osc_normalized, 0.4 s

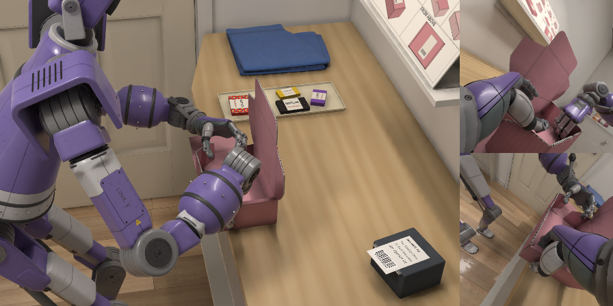R 390 -113 776, 1 -22 -98, -4 97 -22, 14, tips 15 35 124, 21 64 124, 5 64 122, -12 62 119. L 415 89 834, -5 -98 -18, -95 10 -29, 57, tips 17 -12 125, 21 -84 125, 4 -84 125, -10 -87 121. Base. Camera 143 -1427 2023, 15 78 -61, 98 -18 0

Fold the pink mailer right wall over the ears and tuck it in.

[-0.001, -0.003, 0.029, 0.153, 0.012, -0.011, 0.73, 0.000, 0.000, 0.000, 0.000, 0.000, 0.000, 0.000, 0.000, 0.000, 0.000, 0.000, 0.000, 0.000, 0.000, 0.000, 0.000, 0.000, 0.000, -0.20, 0.000, 0.000, 0.000, 0.000, 0.000, 0.000, 0.000, 0.000, 0.000, 0.000, 0.000, 0.000, 0.000, 0.000, 0.000]
